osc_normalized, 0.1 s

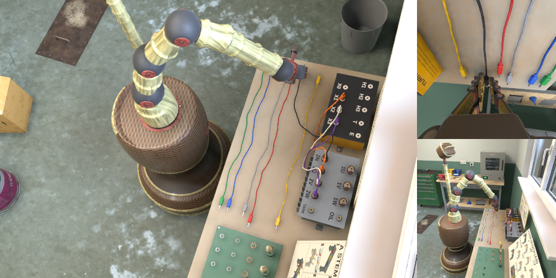R 604 164 42, 23 44 -87, -96 23 -14, 12. Camera 609 -799 1788, -19 35 -92, 98 9 -17

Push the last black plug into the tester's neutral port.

[0.051, -0.021, 0.079, -0.081, 0.029, 0.099, 1.00]
